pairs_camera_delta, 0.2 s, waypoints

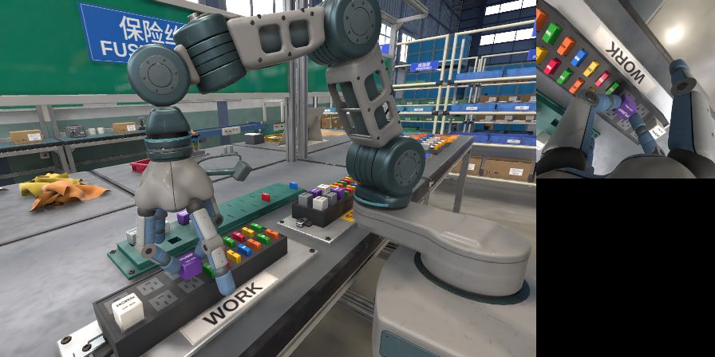R -127 122 402, 4 96 29, -68 24 -69, 25, tips 0 -23 157, 99 0 155, 0 21 157, -98 0 155. Base. Camera 326, -4 -96 -29

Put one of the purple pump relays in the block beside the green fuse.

position x=+0 y=+6 z=+2 rotation rx=+0.0 ry=-0.5 rz=-0.2 grip=-15 thumb thumb_x=+0 thumb_y=+9 thumb_z=-4 index index_x=-2 index_y=+0 index_z=+1 middle middle_x=+0 middle_y=-14 middle_z=-6 ring ring_x=+0 ring_y=+0 ring_z=+0 | base forward=+0 left=+0 turn_left=+0.0
